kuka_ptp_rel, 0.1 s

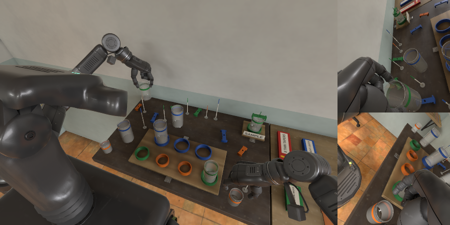R joints 79 93 -74 129 123 -69 -60, 277 -286 91, 0 0 -100, 0 100 0, 39, tips 16 10 124, 15 83 125, 6 44 74, -10 40 66, -21 39 59. L joints 91 41 -57 79 98 -87 -27, 548 186 226, 0 0 -100, -40 92 0, 28, tips 15 -17 125, 15 -74 125, 6 -45 63, -10 -42 56, -22 -42 51. Torso joints 252. Base. Camera -5 -198 652, 66 32 -68, 39 -92 -6

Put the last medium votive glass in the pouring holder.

R: GRIP(39.4)
L: PTP_REL {A1 -0.61, A2 1.39, A3 0.93, A4 5.17, A5 1.10, A6 -0.16, A7 2.15}
L: GRIP(12.2)
